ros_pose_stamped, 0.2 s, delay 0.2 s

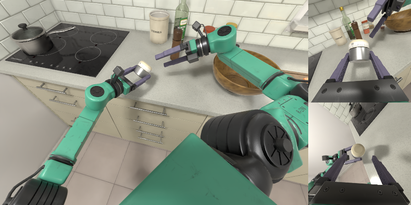R 427 -391 1059, 66 61 -45, 8 -64 -76, 80. L 478 -318 1008, 19 -96 -22, -97 -15 -21, 61. Camera 109 -55 1394, 44 -40 -80, -67 -74 0
right_pose: {position: {x: 0.4265, y: -0.3905, z: 1.0590}, orientation: {x: -0.842, y: 0.116, z: -0.335, w: 0.406}}
right_gripper: {position: 0.0800}
left_pose: {position: {x: 0.4782, y: -0.3178, z: 1.0084}, orientation: {x: 0.547, y: -0.558, z: 0.523, w: 0.340}}
left_gripper: {position: 0.0609}

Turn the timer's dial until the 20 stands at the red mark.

right_pose: {position: {x: 0.4323, y: -0.3846, z: 1.0565}, orientation: {x: -0.838, y: 0.119, z: -0.332, w: 0.417}}
left_pose: {position: {x: 0.4757, y: -0.3224, z: 1.0103}, orientation: {x: 0.539, y: -0.557, z: 0.531, w: 0.342}}
left_gripper: {position: 0.0509}
